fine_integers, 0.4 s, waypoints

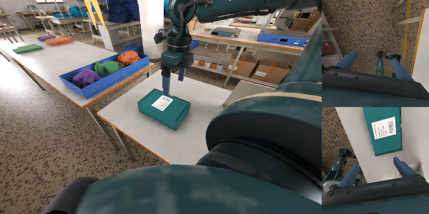R 343 -283 1068, 1 0 -100, 35 -94 0, 100. L 421 291 1108, 0 0 -100, 0 -100 0, 100. Base. Head -35 45. Camera 95 -47 1288, 58 -41 -71, -58 -82 0
34325,-28339,106766,30916,5512,88,9988,42123,29135,110755,31392,-22,73,9957,0,0,0,-6180,7867

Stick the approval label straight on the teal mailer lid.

done
